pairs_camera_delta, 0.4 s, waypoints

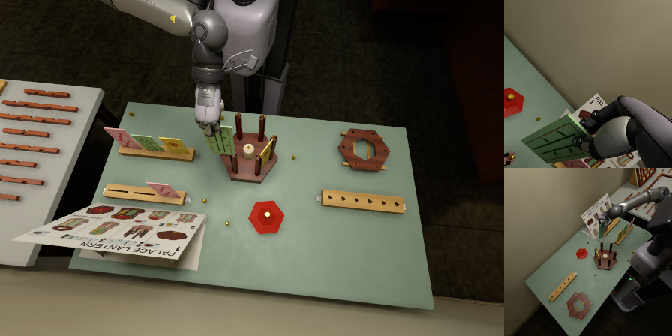R -84 -93 545, -1 38 92, -16 91 -38, 0, tips 12 31 105, 20 42 106, 5 43 105, -8 36 47. Base. Camera 865, 1 -36 -93

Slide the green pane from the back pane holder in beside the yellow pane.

position x=+69 y=-13 z=+12 rotation rx=-1.0 ry=+0.1 rz=+0.4 thumb thumb_x=+1 thumb_y=+12 thumb_z=-4 index index_x=-2 index_y=-7 index_z=-2 middle middle_x=+0 middle_y=-4 middle_z=-2 ring ring_x=+0 ring_y=-1 ring_z=+1 | base forward=+0 left=+0 turn_left=+0.0
